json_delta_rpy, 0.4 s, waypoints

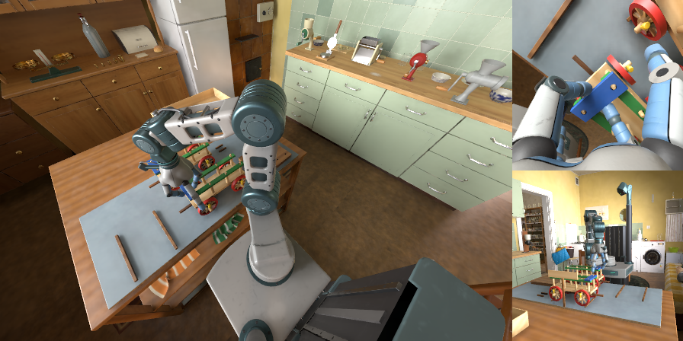R 424 90 942, 2 -2 -100, 6 -100 2, 29, tips 0 -24 157, 97 0 155, 0 24 157, -97 0 155. Base. Camera -3 114 1490, 47 -40 -79, -65 -76 0

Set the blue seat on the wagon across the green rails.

{"arm": {"grip": 0.32, "thumb": {"thumb_x": 0.0, "thumb_y": -11.1, "thumb_z": 0.0}, "index": {"index_x": 12.5, "index_y": 0.0, "index_z": -6.5}, "middle": {"middle_x": 0.0, "middle_y": 11.6, "middle_z": 0.3}, "ring": {"ring_x": -12.5, "ring_y": 0.0, "ring_z": -6.5}}}
